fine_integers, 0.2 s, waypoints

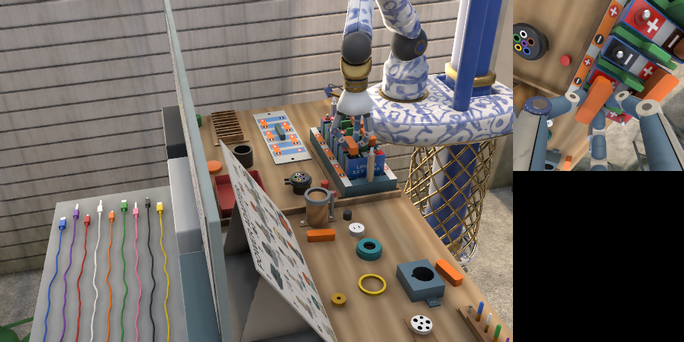R 354 354 130, -1 3 -100, -100 -1 1, 23, tips 0 -25 147, 14 9 146, -14 9 146. Base. Camera 785 1513 838, -12 -83 -54, -98 18 -5
35362,35444,12971,-22172,22031,497,2290,0,-2514,14654,1400,905,14606,-1393,891,14589,0,0,0

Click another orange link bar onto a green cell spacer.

35356,35445,12444,-22164,22025,497,798,0,-2000,14475,1179,535,14449,-1234,573,14483,-6,-8,1
